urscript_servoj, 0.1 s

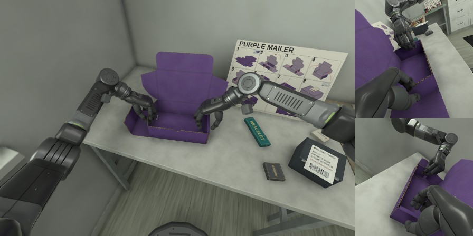R joints 81 38 -83 85 110 -61 -42, 497 -90 70, -11 5 -99, 14 99 4, 33, tips 15 22 124, 21 71 125, 4 70 125, -12 71 122, -28 73 109. L joints 57 23 -30 60 85 -95 -60, 539 156 43, -20 -16 -97, -12 98 -14, 0, tips 17 -43 124, 26 -55 127, 6 -54 124, -10 -43 56, -22 -42 51. Torso joints 257. Base. Head 3 44. Camera 111 4 544, 67 4 -75, 5 -100 0
servoj([1.4062, 0.6662, -1.4430, 1.4840, 1.9169, -1.0639, -0.7365]) # right
rq_move(167) # right
set_thumb([0.015, 0.022, 0.124]) # right
set_index([0.021, 0.071, 0.125]) # right
set_middle([0.004, 0.070, 0.125]) # right
set_ring([-0.012, 0.071, 0.122]) # right
set_little([-0.028, 0.073, 0.109]) # right
servoj([0.9928, 0.4027, -0.5225, 1.0531, 1.4796, -1.6585, -1.0445]) # left
rq_move(255) # left
set_thumb([0.017, -0.043, 0.124]) # left
set_index([0.026, -0.055, 0.127]) # left
set_middle([0.006, -0.054, 0.124]) # left
set_ring([-0.010, -0.043, 0.056]) # left
set_little([-0.022, -0.042, 0.051]) # left
set_torso([0.257])
set_base([0.000, 0.000, 0.0000])
set_head([0.0524, 0.7680])

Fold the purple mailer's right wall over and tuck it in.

servoj([1.4539, 0.7225, -1.4355, 1.6188, 1.8259, -1.0109, -0.6671]) # right
rq_move(166) # right
set_thumb([0.015, 0.023, 0.124]) # right
set_index([0.021, 0.070, 0.125]) # right
set_middle([0.004, 0.071, 0.125]) # right
servoj([0.9875, 0.4035, -0.5223, 1.0577, 1.4780, -1.6537, -1.0474]) # left
set_thumb([0.023, -0.075, 0.107]) # left
set_index([0.021, -0.040, 0.121]) # left
set_middle([0.005, -0.035, 0.112]) # left
set_little([-0.021, -0.042, 0.051]) # left
set_base([0.000, 0.000, 0.0003])
